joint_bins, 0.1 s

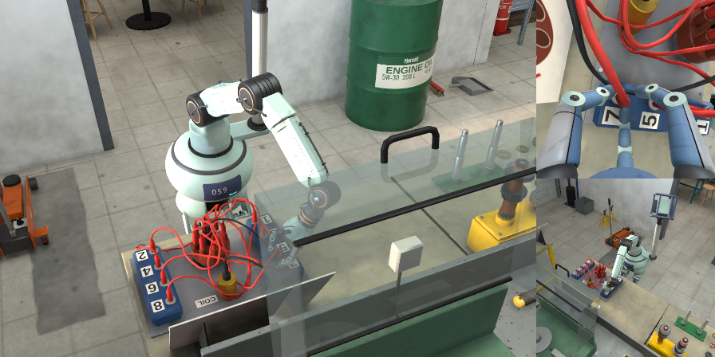R joints -14 47 78 -30 67 -134, 536 28 96, -12 -48 -87, -97 25 0, 35, tips 0 -24 147, 20 12 147, -26 13 148. Torso joints 282. Base. Camera 1617 -423 1280, -74 29 -60, 38 92 -3

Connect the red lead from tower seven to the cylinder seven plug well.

133 124 131 140 121 124 58 128 128 128 128 128 128 128 128 128 128 128 128 128
